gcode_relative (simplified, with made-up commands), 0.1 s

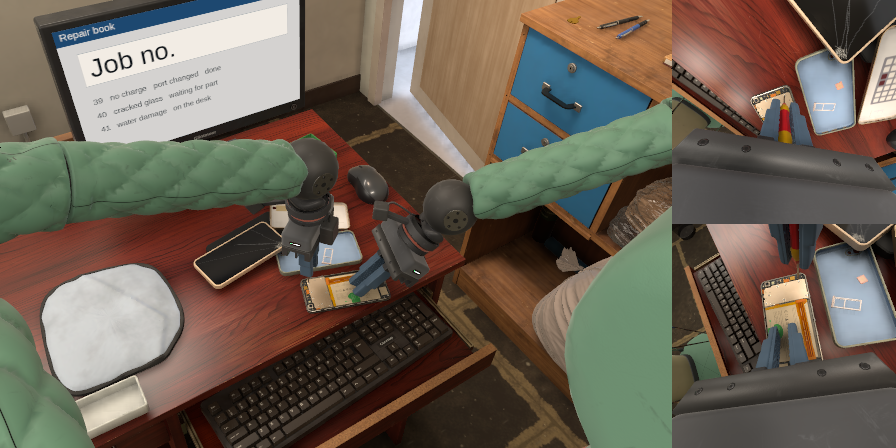R 607 -193 21, 19 65 -74, 96 -29 0, 13. L 663 -126 57, -2 -1 -100, 63 -78 0, 13. Base. Camera 95 211 824, 58 -40 -71, -53 -85 4

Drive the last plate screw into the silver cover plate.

T2 G91 G1 X-0.6 Y0.2 Z-0.2 A-0.2 B-0.1 C11.5 S0.0
